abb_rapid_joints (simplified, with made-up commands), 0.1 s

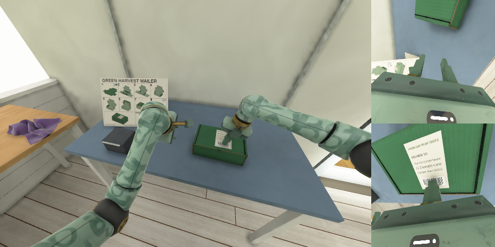R joints 88 40 -80 87 114 -92 89, 578 -183 97, 8 25 -97, -27 -93 -26, 0. L joints 46 -5 -26 108 52 -131 -28, 579 49 158, 59 -18 -79, -76 21 -61, 40. Torso joints 259. Base. Head 0 39. Camera 185 0 524, 78 0 -63, 0 -100 0
T_ROB_R: MoveAbsJ [87.6,40.2,-80.4,86.9,113.8,-91.7,88.6], v10, fine, tool0;
T_ROB_R: g_MoveTo 0.0;
T_ROB_L: MoveAbsJ [46.3,-4.5,-26.0,107.9,52.2,-130.9,-27.9], v10, fine, tool0;
T_ROB_L: g_MoveTo 40.1;
Set_torso [258.7];
Set_base [0.0,0.0,0.0];
Set_head [0.0,39.0];

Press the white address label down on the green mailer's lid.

T_ROB_R: MoveAbsJ [86.7,40.3,-80.5,87.3,113.0,-90.8,88.4], v80, fine, tool0;
Set_base [-0.1,0.1,0.0];
Set_head [0.1,39.0];
